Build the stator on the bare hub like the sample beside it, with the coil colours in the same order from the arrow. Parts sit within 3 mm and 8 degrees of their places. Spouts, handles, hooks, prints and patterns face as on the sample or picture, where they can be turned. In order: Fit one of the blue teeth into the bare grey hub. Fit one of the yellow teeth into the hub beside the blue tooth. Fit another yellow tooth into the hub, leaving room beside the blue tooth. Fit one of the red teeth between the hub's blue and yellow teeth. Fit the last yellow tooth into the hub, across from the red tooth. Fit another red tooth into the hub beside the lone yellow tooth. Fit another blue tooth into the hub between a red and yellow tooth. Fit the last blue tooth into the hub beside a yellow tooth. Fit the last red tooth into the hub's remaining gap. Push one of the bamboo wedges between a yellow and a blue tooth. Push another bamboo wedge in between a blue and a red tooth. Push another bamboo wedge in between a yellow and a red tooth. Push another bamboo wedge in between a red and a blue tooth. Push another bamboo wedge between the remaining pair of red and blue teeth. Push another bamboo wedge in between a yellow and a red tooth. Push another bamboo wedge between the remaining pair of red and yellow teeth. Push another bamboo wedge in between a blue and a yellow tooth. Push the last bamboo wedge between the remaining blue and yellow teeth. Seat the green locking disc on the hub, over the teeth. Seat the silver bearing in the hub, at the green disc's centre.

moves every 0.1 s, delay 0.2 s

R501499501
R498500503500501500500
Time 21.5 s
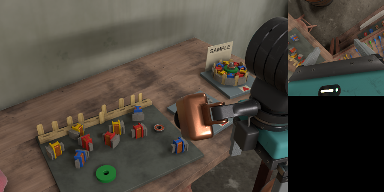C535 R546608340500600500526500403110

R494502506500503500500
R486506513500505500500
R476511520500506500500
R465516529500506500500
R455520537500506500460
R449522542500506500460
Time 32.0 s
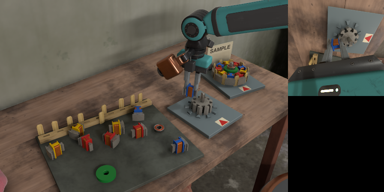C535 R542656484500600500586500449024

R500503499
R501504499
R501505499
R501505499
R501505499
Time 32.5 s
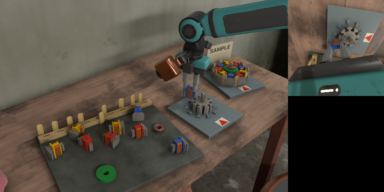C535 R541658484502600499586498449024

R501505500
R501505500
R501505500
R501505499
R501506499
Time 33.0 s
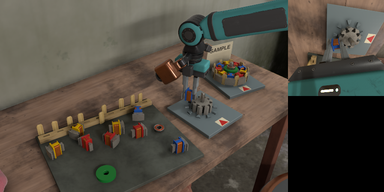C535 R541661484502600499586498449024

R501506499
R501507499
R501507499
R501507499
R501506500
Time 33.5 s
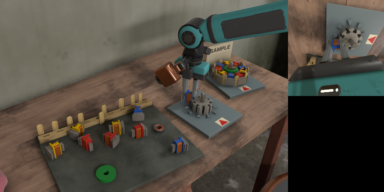C535 R541664484502600499586498449024

R501506500
R501506500
R501506499
R501504499
hold
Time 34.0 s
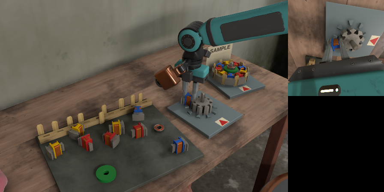C535 R541666484502600499586498449024

hold
R501501499
R501500499500500500513
R501499499
hold
hold
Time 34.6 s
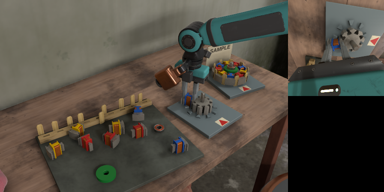C535 R541666484501600499586498449037

R501498499
R501493499
R500488499
R497482497500496500500
R491480494501492500500
R477481486501487501500
R464483478501484502500
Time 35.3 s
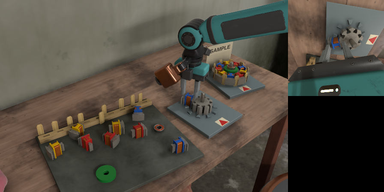C535 R540662483502600499587498452037

R451488470500483502500
R443491466500483501500
R439494463500483501500
R437496462500483501500
R437497461500483501500
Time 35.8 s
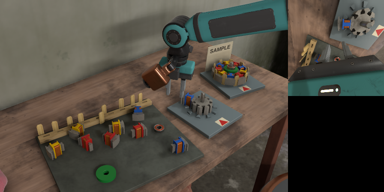C535 R522658473501600500596500472037

R437499461500483501500
R437500461500483500500
R437501461499483500500
R436501461499483500500
R436502461499482501500
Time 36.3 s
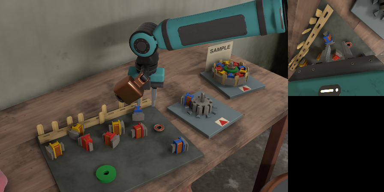C535 R497658458500600501600500495037

R437502461500482501500
R437502461500483501500
R437502461500483501500
R437503462500483501500
R437503462500483500500
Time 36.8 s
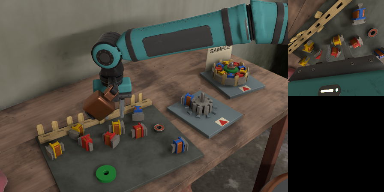C535 R471659443500600500598500519037

R437503462500483500500
R439503463500483500500
R443503465500483501500
R451503469500483501500
R460502475499483501500
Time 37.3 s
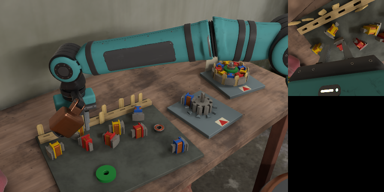C535 R446661429501600500591499541037

R471501481499482500500
R481500487500483500500
R490499493500488500500
hold
hold
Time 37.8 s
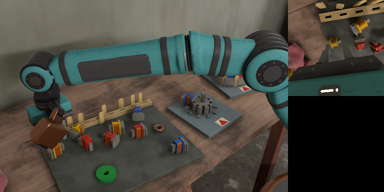C535 R434662421500600500579500561037

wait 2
R501504499
R501510498
R501513498
R501512498
R501507499
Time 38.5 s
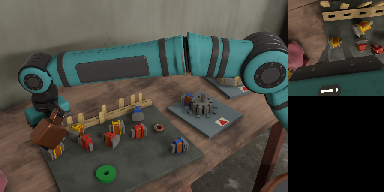C535 R434664421500600500578500562037

R501503499
hold
R501499499500500501463
R501499500
hold
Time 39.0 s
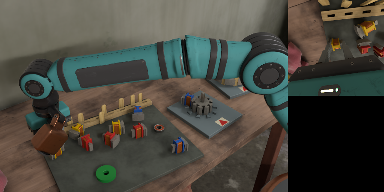C535 R434667421500600500578500562036

hold
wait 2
R501498499
R501493499
R502487500
R504474501500505500500
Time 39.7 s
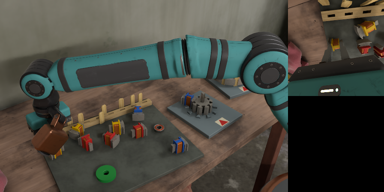C535 R434667421500600500578500562024

R509463504500511500500
R520456511500518500500
R533455519500522500500
R546459527500524500500
R554465531500524500500
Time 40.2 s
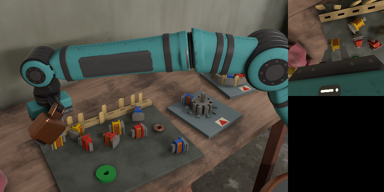C535 R438655424500600500587500549024

R559471534500525500500
R561476535500525500500
R563480536500525500500
R563483537500525500500
R564485537500525500500
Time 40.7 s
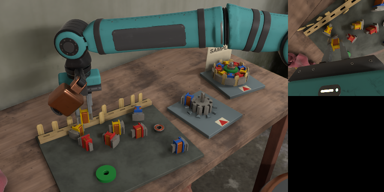C535 R460644437500600500598500517024

R564486537501526500500
R564488537501525500500
R564489537501525500500
R564490537500525500500
R564490537500525500500
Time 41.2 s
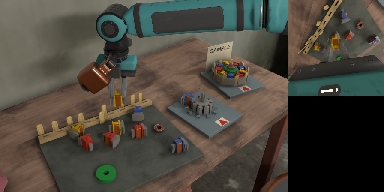C535 R485640452499600500599501483024

R564491537500525500500
R564493537500525500500
R564495537500525500500
R564497537500526500500
R564500537500525499500
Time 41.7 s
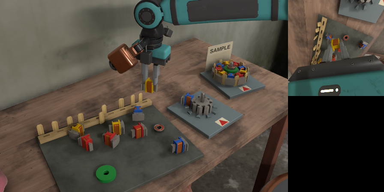C535 R510637466499600500587500451024

R563503537501525499500
R563508537501525499500
R561514536501525500500
R556523532500525500500
R547531528500525500500
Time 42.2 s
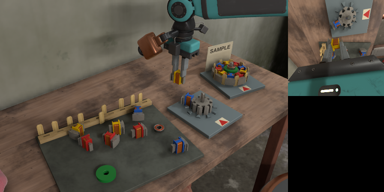C535 R535640481500600500565500424024

R534536520500525500500
R521536512501524500500
R511528505501518500500
R505520502
hold
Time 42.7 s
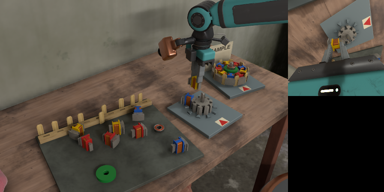C535 R548653489500600500536500407024

hold
R501500499500500500500
hold
hold
hold
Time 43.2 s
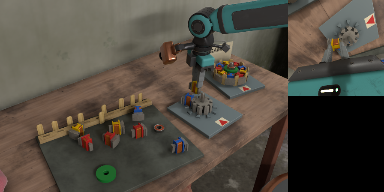C535 R548656489500600500533500406024

hold
R501499500
R501501500
R501503500
R501504500
R501505500
R501505500
R501505499
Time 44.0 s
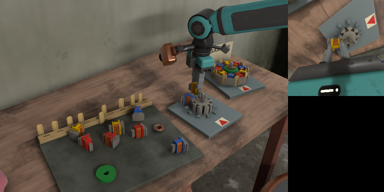C535 R548658489500600500533500406024

R501505499
R501505499
R501506500
R501506500
R501507500
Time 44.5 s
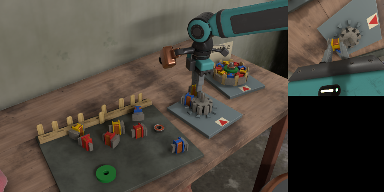C535 R548661489500600500533500406024

R501507500
R501507500
R501507500
R501507500
R501506499
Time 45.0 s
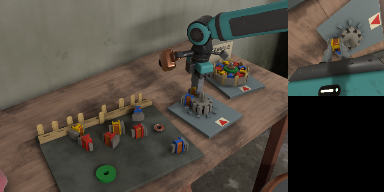C535 R548664489500600500533500406024

R501506499
R501506499
R501506500
R501505500
hold
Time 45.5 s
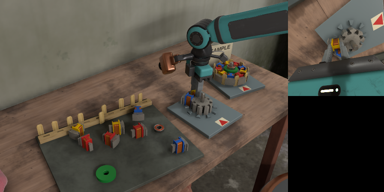C535 R548666489500600500533500406024

hold
R501501500
R501499500500500500513
hold
R501498499
hold
R501497499
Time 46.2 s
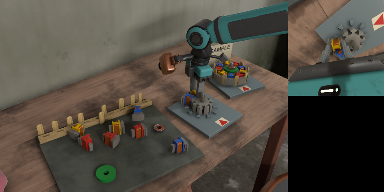C535 R548667490500600500533500406037

R501493499
R500488499500501500500
R494482496500504500500
R486478492500508500500
R471479485500511500500
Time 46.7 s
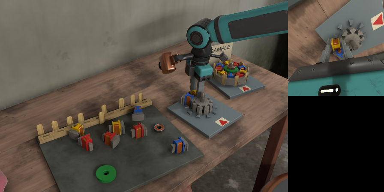C535 R548665489500600500533500406037

R458482478500512500500
R446487473500512500500
R440491470500512500500
R437495469500513501500
R436496468500513501500
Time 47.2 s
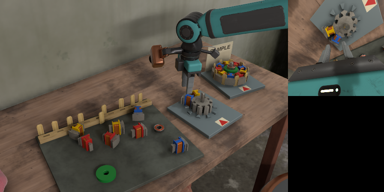C535 R534658483500600500519500402037

R436498467500513501500
R436500467500512500500
R436501468500512500500
R436502468500513501500
R435503468500513501500
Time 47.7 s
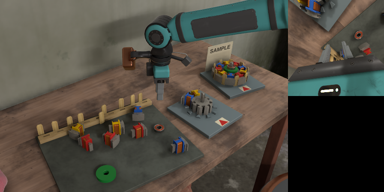C535 R508657470501600500501500400037

R436503468499513501500
R436504468499512501500
R436504468500512501500
R436503467500512501500
R436503467500513501500
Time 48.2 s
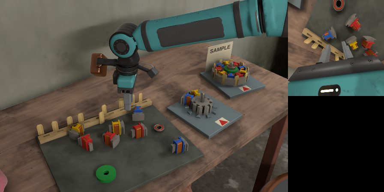C535 R482659458500600500484500401037

R439503469500513500500
R443504471500513500500
R451503475500512500500
R460502479500512501500
R471501485500512501500
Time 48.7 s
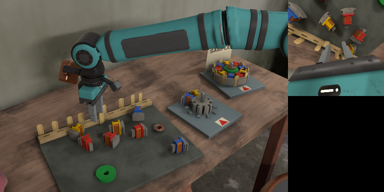C535 R458661446501600500467501406037

R481500490500512501500
R490499494500509500500
hold
hold
hold
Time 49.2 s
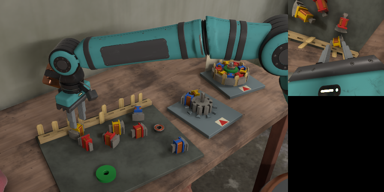C535 R448662441500600500453500412037

hold
R501505500
R501510501
R501513501
R501512501
R501507500500500501500
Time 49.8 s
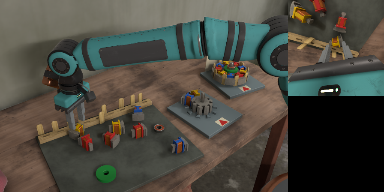C535 R447664442500600500453501412037

R501504500
hold
hold
hold
R501498499500500500463
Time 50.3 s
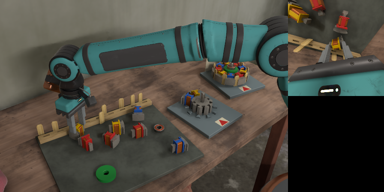C535 R447667442500600500453500412037

hold
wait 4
R501496499
R501490499
R501480499
R501466500
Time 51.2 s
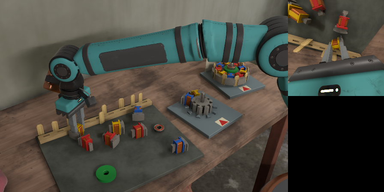C535 R447667442500600500453500412024

R505456501500501500500
R511452503500502500500
R524455506500503500500
R539461510500503501500
R554469514500503501500
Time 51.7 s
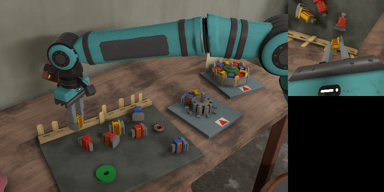C535 R449654442500600500452500413024

R564478517500504500500
R570486518500504500500
R572493519500504500500
R573497519500503500500
R573500519500503500500
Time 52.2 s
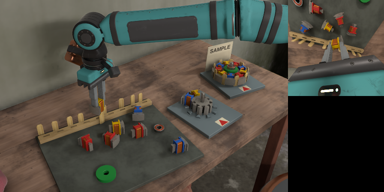C535 R470645448499600500447500415024

R572502519500503499500
R572504518500504499500
R572505519500504500500
R572505519500504500500
R572506519500504500500
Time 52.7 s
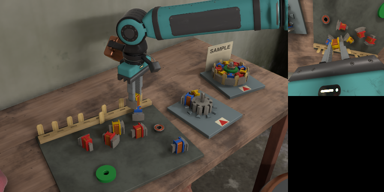C535 R498646456500600500443500418024

R572507519
R570509518501503499500
R568510517501503500500
R560511516501504500500
R551511513500504500500
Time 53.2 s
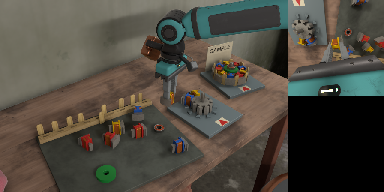C535 R526650463500600500439499421024

R537511509500504500500
R524510506500503499500
R513507503
R507504501
R503500500500501500500
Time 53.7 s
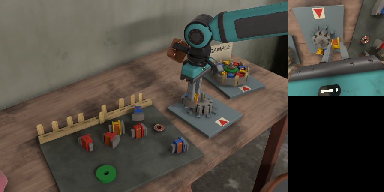C535 R543655468500600500435500424024

hold
hold
hold
R501498500
R501499500
R501501500
